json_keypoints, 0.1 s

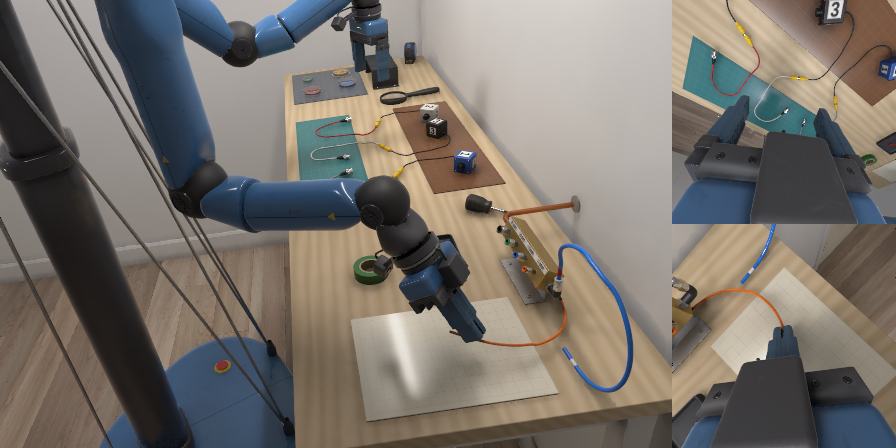R 332 -603 52, 28 -50 -82, -87 -48 0, 2. L 628 102 197, 0 0 -100, 0 -100 0, 94. Base. Camera -64 -1044 623, 36 76 -54, 86 -49 -11
{"right": {"points": [298.9, -542.5, 150.6, 342.0, -597.4, 52.4, 322.5, -608.2, 52.4]}, "left": {"points": [628.4, 102.4, 317.2, 628.4, 45.4, 197.2, 628.4, 159.4, 197.2]}, "base": [0.0, 0.0, 0.000]}

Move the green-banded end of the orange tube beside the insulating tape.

{"right": {"points": [300.3, -522.3, 163.4, 333.7, -583.0, 64.9, 315.0, -590.0, 64.9]}, "left": {"points": [628.4, 102.9, 317.2, 628.5, 45.9, 197.2, 628.5, 159.9, 197.2]}, "base": [0.1, 0.1, 0.000]}
